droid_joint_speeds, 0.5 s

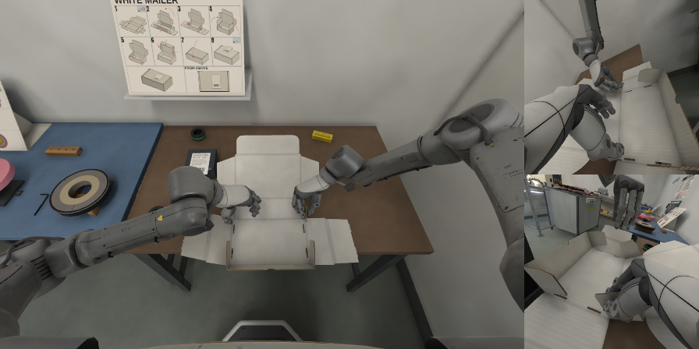R joints 72 41 -128 73 -3 41 76, 521 -149 63, -35 1 -94, 1 100 1, 0, tips 17 42 134, 26 55 136, 6 55 134, -12 55 131. L joints 26 41 -57 130 36 -66 15, 457 62 162, -1 0 -100, -47 88 1, 58, tips 13 -14 134, 25 -88 136, 7 -89 135, -12 -90 131. Torso joints 887. Base. Head 0 52. Camera 132 0 779, 62 0 -79, 0 -100 0

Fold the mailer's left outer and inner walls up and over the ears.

[0.01, -0.06, -0.01, -0.08, 0.00, 0.07, 0.00, 1.00, 0.000, 0.000, 0.000, 0.000, 0.000, 0.000, 0.001, 0.002, 0.001, 0.000, 0.000, 0.000, 0.03, 0.03, -0.01, -0.05, 0.11, 0.12, -0.16, 0.43, 0.000, 0.000, 0.000, 0.000, 0.000, 0.000, 0.000, 0.000, 0.000, 0.000, 0.000, 0.000, 0.000, 0.000, 0.000, 0.000, 0.00, 0.00]
